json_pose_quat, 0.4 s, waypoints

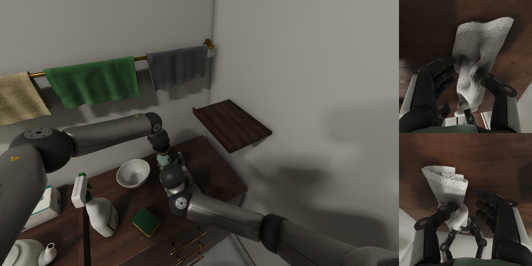R 503 17 48, 31 -6 -95, -35 92 -17, 40, tips 0 -30 145, 23 27 147, 0 28 147, -23 28 147. L 625 46 46, 7 -16 -99, 35 -92 17, 40, tips 0 30 145, 23 -27 146, 0 -28 146, -23 -28 146. Base. Head -8 42. Camera 139 -11 707, 73 -10 -67, -14 -99 0
{"right": {"position": [0.503, 0.017, 0.048], "rotation": [0.147, -0.188, 0.969, -0.061], "gripper": 0.040, "thumb": [0.000, -0.030, 0.145], "index": [0.023, 0.027, 0.147], "middle": [0.000, 0.028, 0.147], "ring": [-0.023, 0.028, 0.147]}, "left": {"position": [0.625, 0.046, 0.046], "rotation": [0.084, 0.980, 0.179, 0.020], "gripper": 0.040, "thumb": [0.000, 0.030, 0.145], "index": [0.023, -0.027, 0.146], "middle": [0.000, -0.028, 0.146], "ring": [-0.023, -0.028, 0.146]}, "base": [0.000, 0.000, 0.000], "head": [-0.140, 0.732]}

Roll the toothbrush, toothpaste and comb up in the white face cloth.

{"right": {"position": [0.502, 0.016, 0.056], "rotation": [0.148, -0.187, 0.969, -0.057], "gripper": 0.047, "thumb": [0.000, -0.035, 0.145], "index": [0.023, 0.032, 0.147], "middle": [0.000, 0.033, 0.147], "ring": [-0.023, 0.033, 0.147]}, "left": {"position": [0.626, 0.047, 0.052], "gripper": 0.048, "thumb": [0.000, 0.035, 0.145], "index": [0.023, -0.033, 0.146], "middle": [0.000, -0.034, 0.146], "ring": [-0.023, -0.034, 0.146]}}
